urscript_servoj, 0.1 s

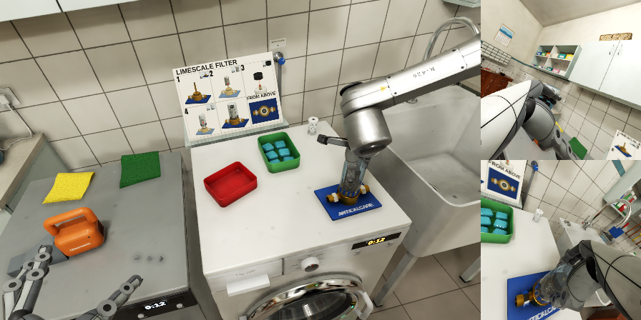R joints 122 25 -107 91 -89 78 -59, 570 40 128, 0 -1 -100, 82 -57 0, 50, tips 13 18 134, 25 82 135, 6 85 135, -11 79 131. L joints -46 38 93 137 -106 49 -106, 257 571 338, 96 -7 -28, -18 -89 -41, 104, tips 9 10 133, 25 -112 135, 6 -113 135, -11 -113 131. Torso joints 641. Base. Camera 69 350 663, 75 -1 -66, -10 -99 -10
servoj([2.1287, 0.4372, -1.8720, 1.5920, -1.5477, 1.3688, -1.0328]) # right
rq_move(133) # right
set_thumb([0.013, 0.018, 0.134]) # right
set_index([0.025, 0.082, 0.135]) # right
set_middle([0.006, 0.085, 0.135]) # right
set_ring([-0.011, 0.079, 0.131]) # right
servoj([-0.8019, 0.6625, 1.6238, 2.3998, -1.8484, 0.8595, -1.8574]) # left
rq_move(0) # left
set_thumb([0.009, 0.010, 0.133]) # left
set_index([0.025, -0.112, 0.135]) # left
set_middle([0.006, -0.113, 0.135]) # left
set_ring([-0.011, -0.113, 0.131]) # left
set_torso([0.641])
set_base([0.000, 0.000, 0.0000])

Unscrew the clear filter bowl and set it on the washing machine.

servoj([2.1033, 0.5675, -1.8369, 1.7425, -1.7229, 1.1337, -1.3510]) # right
rq_move(169) # right
set_thumb([0.015, 0.046, 0.128]) # right
set_index([0.024, 0.068, 0.133]) # right
set_middle([0.006, 0.076, 0.134]) # right
servoj([-0.8018, 0.6649, 1.6233, 2.3991, -1.8512, 0.8612, -1.8548]) # left
set_base([0.000, 0.000, 0.0003])
